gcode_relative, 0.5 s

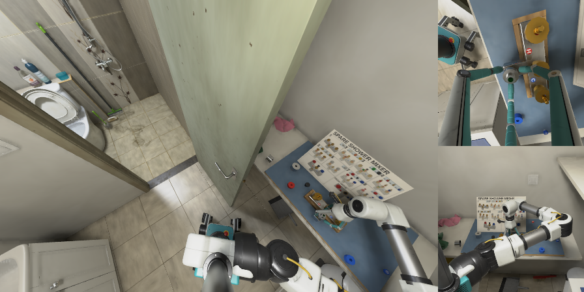R 255 -548 934, 0 0 -100, -3 -100 0, 43, tips 0 -28 199, 24 14 199, -24 14 199. Base. Camera 90 -2 1831, 50 8 -86, 15 -99 -1

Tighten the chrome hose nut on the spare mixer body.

G91 G1 X0.1 Y0.5 Z-0.2 A0.2 B0.1 C49.9 S31.1
M100 (thumb) 0.0 6.3 0.0
M100 (index) -5.9 -2.9 0.0
M100 (middle) 5.7 -3.3 0.1
